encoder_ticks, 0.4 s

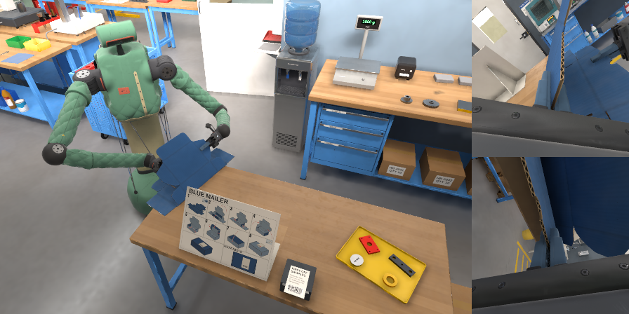R joints 78 24 -125 117 -39 -76 29, 669 94 1, 86 51 0, 0 0 100, 3. L joints -4 39 3 121 108 -44 -107, 654 290 111, 54 -84 -1, -55 -35 -76, 2. Torso joints 630. Base. Camera 2010 26 1212, -72 25 -65, 36 93 -4
2941,2326,626,3383,1599,1186,2383,3,2000,2492,2086,3426,3272,1546,829,2,630,0,0,2048

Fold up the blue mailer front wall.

2951,2327,631,3393,1643,1200,2369,0,1992,2483,2085,3428,3262,1539,787,0,631,0,0,2048
